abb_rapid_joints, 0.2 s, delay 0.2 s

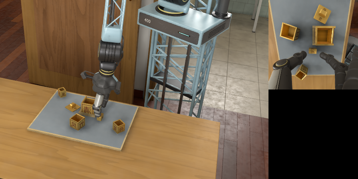R joints -2 44 6 122 142 -16 21, 596 37 69, 3 -10 -99, -93 -37 1, 43, tips 0 -34 176, 30 124 157, 0 32 178, -30 124 157. Torso joints 613. Camera 1535 868 1005, -68 -48 -55, -62 78 7
MoveAbsJ [-2.0,44.3,5.8,121.9,141.9,-16.2,21.4], vmax, fine, tool0;
g_MoveTo 42.9;
Set_thumb [0.0,-34.4,175.9];
Set_index [30.3,124.3,157.3];
Set_middle [0.0,31.9,177.7];
Set_ring [-30.3,124.3,157.3];
Set_torso [612.9];

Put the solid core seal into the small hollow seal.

MoveAbsJ [-2.1,44.8,5.7,121.7,141.5,-15.8,21.8], vmax, fine, tool0;
g_MoveTo 42.8;
Set_thumb [0.0,-33.9,175.8];
Set_index [30.3,124.5,157.1];
Set_middle [0.0,31.2,177.7];
Set_ring [-30.3,124.5,157.1];
